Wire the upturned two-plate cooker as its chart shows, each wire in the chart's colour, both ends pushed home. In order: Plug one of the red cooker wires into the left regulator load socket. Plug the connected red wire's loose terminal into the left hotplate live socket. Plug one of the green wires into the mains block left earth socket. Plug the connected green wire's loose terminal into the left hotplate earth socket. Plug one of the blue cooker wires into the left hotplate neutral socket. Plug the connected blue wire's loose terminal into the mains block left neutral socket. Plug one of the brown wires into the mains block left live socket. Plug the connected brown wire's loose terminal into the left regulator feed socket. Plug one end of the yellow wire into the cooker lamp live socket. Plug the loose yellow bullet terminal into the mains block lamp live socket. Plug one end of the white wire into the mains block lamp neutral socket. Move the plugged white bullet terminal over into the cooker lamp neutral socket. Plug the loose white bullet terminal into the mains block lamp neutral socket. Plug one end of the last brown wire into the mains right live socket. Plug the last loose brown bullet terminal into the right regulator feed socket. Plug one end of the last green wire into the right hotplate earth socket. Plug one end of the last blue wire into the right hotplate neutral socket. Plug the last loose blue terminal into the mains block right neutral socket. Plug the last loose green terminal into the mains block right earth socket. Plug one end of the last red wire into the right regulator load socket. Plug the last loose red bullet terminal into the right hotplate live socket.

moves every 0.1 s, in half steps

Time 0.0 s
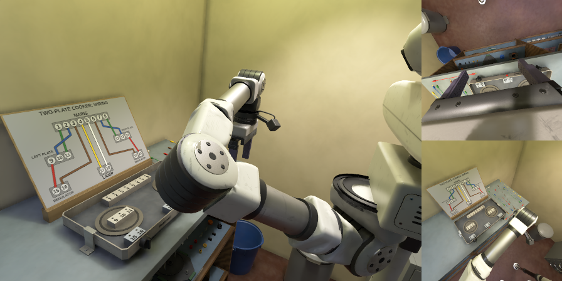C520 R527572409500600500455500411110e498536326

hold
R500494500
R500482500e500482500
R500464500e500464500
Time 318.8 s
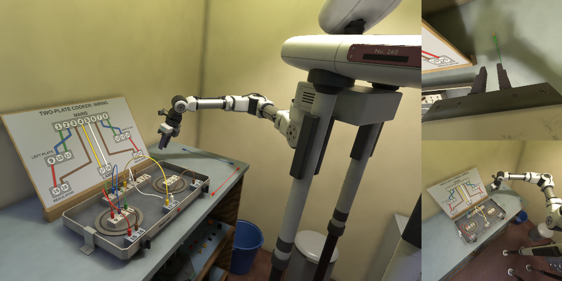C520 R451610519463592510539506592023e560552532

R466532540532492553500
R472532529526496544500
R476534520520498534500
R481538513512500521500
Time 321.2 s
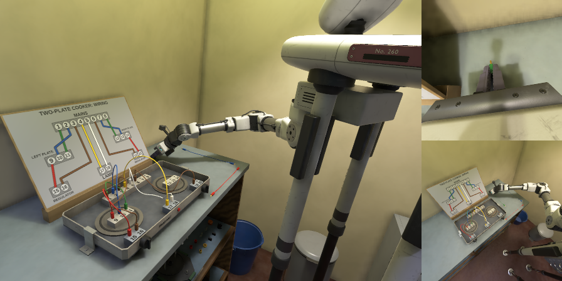C520 R437628529434571525535499594008e563571531

hold
hold
R498482498
R498460498
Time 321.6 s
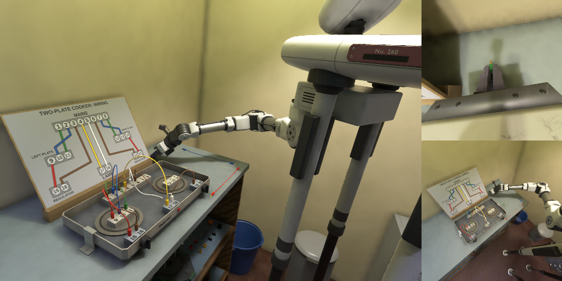C520 R437627528434571525535499594007e563571531

R505438497498502498500
R516436493497504495500e507450507
R529426487496506491500
R542420484492508486500
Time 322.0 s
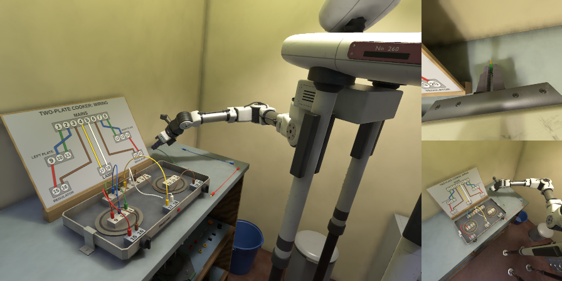C520 R441612527438574526538499593007e564561533

R553412480491510482500
R560404477490510480500
R566404474490510478500
R572406473489510475500
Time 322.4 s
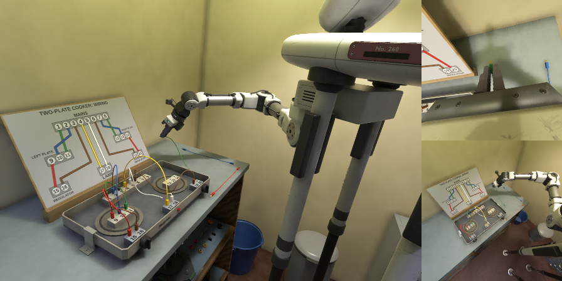C520 R453594522450583525544500590007e568547534

R577414472487510475500e522426494
R583418471485510473500
R587426470485510473500
R592430469483508472500
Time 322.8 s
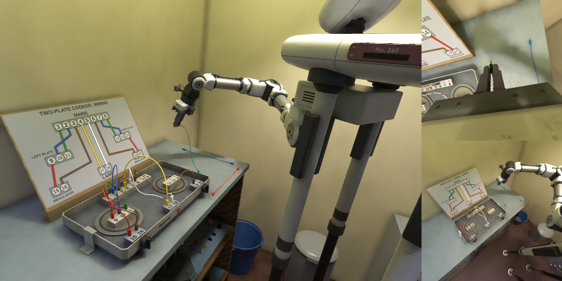C520 R470578516467593519550500587007e573534533

R592440469483508472500
R590448469483508472500e528464493
R581460471485506475500e526468493
R577470472484506477500e525478495
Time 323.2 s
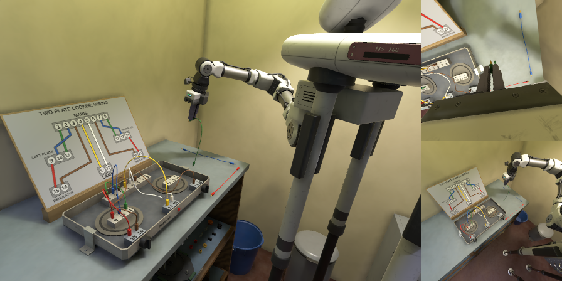C520 R487569510484598510554500584007e580527532

R573482471484506477500e525486497
R571490469484506477500e523492498
R562500463483506474500e508498500
R546512454479506471500e490500500
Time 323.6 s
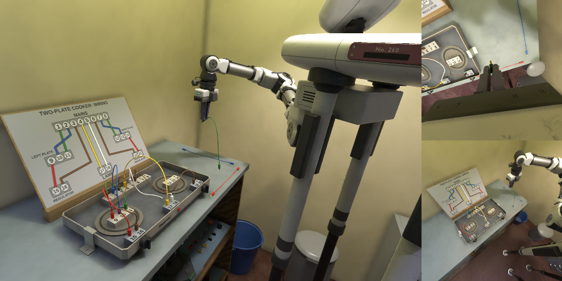C520 R499567505498600501557500582007e584525531

R515530446479506471500
R485544440479506473500
R467550439480506476500
R461552441480506478500e419530496
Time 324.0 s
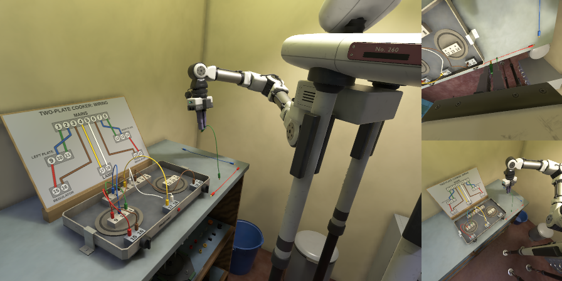C520 R497575492519597485561500579007e573529531

R459552441482504478500e416528490
R459552441482504478500e419536488
R457550441484504478500e418540484
R454550442483504480500e420542480
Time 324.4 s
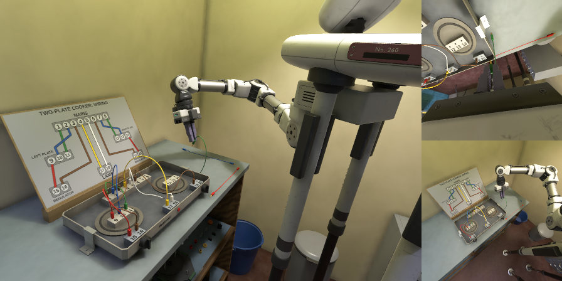C520 R489585480533590473563500577007e556535529

R454550442483504480500e423546477
R452550442483504480500e426548473
R452548442483504480500e425548467
R448546443485504483500e426546461
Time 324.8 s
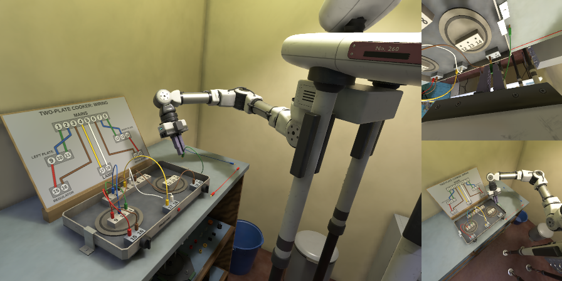C520 R480595469544581462565500576007e540545523

R448546443485504483500e427548455
R448544445485504485500e434548454
R456542453488504487500e443542458
R465538461492502490500e457534461
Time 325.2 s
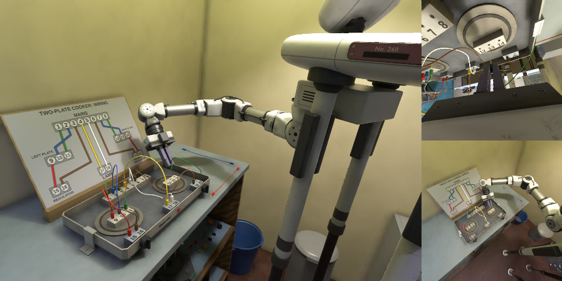C520 R470604458551573454567500574007e527554514

R477542471495502495500e470532474
R483538480e481522482
R494530491
R498506498500500500500
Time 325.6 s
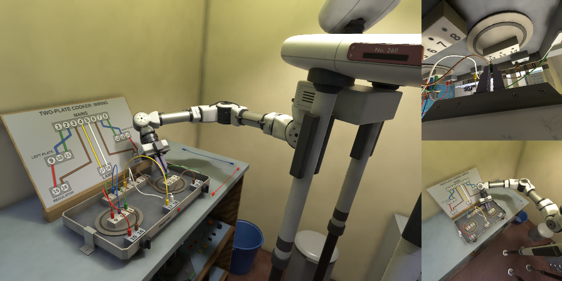C520 R467610455552571452568501574007e522559510

hold
hold
R500500500
hold
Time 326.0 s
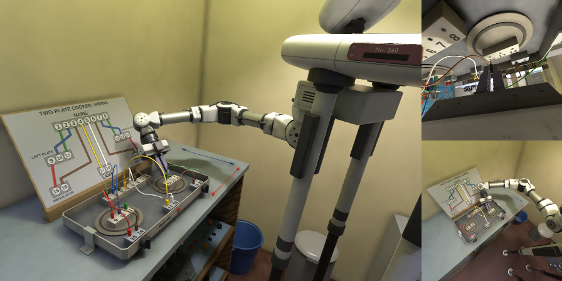C520 R467610455552571452568500574007e522559510

hold
hold
hold
hold
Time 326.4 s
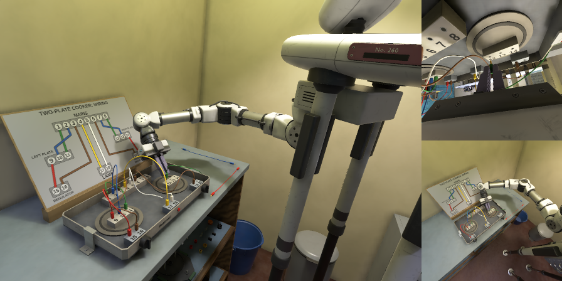C520 R467610455552571452567500574007e522559510

hold
hold
hold
hold
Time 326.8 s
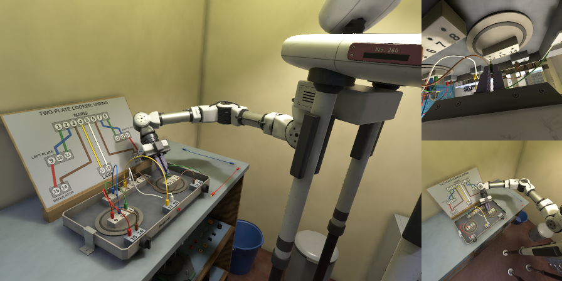C520 R467610455552571452567500574007e522559510

hold
hold
hold
hold
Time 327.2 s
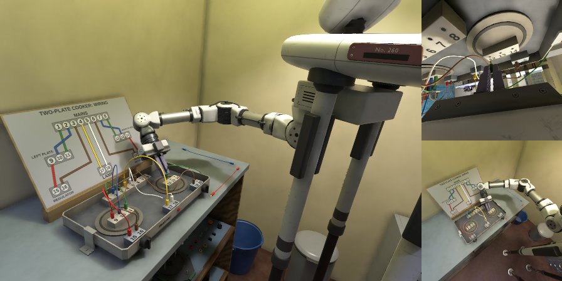C520 R467610455552571452567500574007e522559510

hold
hold
hold
hold
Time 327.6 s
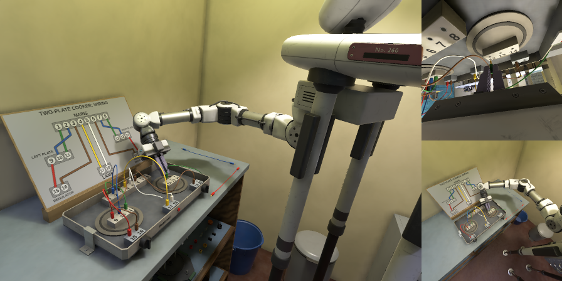C520 R467610455552571452567500574007e522559510

hold
hold
hold
hold
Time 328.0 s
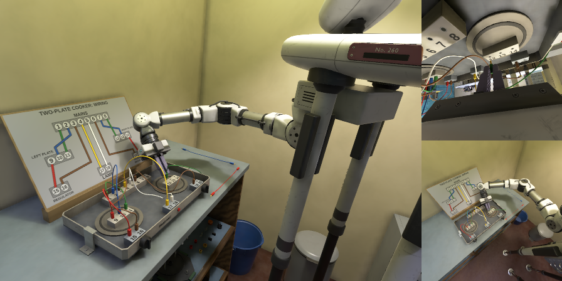C520 R467610455552571452567500574007e522559510

hold
hold
hold
hold
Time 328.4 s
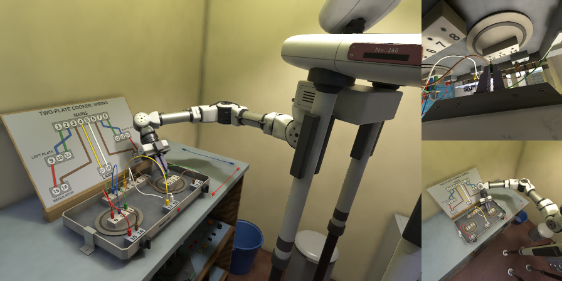C520 R467610455552571452567500574007e522559510

hold
hold
hold
hold
